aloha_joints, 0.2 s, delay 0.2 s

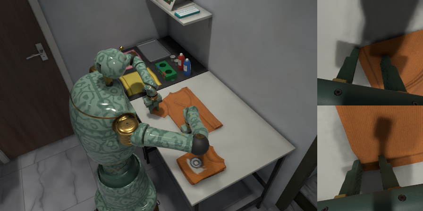R joints 99 45 -110 114 -125 85 -44, 444 -199 814, 0 0 -100, 100 0 0, 29. L joints 86 36 -100 128 -141 100 154, 352 115 814, 0 0 -100, 100 0 0, 38. Torso joints 261. Base. Camera -41 -961 1990, 26 66 -70, 89 -44 -8
[1.509, 0.625, -1.743, 2.235, -2.464, 1.744, 2.680, 0.35, 1.721, 0.794, -1.914, 1.989, -2.187, 1.476, -0.763, 0.26, 0.261, 0.000, 0.000, 0.000]

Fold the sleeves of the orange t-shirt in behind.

[1.520, 0.621, -1.760, 2.211, -2.448, 1.716, 2.676, 0.22, 1.714, 0.790, -1.910, 1.966, -2.175, 1.466, -0.780, 0.18, 0.262, 0.000, 0.000, 0.000]
